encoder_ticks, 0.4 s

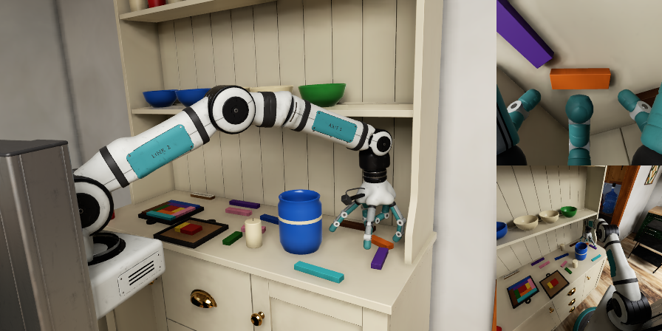R joints 41 58 55 0 64 -41, 605 -476 43, 4 -3 -100, 100 -1 4, 114, tips 0 -119 127, 111 -37 130, 32 44 147, 13 -17 93, -52 -17 147. Torso joints 673. Base. Camera -454 -653 489, 86 46 -23, 45 -89 -6
2518,2707,2670,2053,2780,1585,114,0,-119,127,111,-37,130,32,44,147,13,-17,93,-52,-17,147,673,0,0,2048

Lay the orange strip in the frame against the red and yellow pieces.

2515,2725,2674,2048,2756,1589,114,0,-119,128,111,-38,130,32,44,147,13,-17,93,-51,-17,147,673,0,0,2048
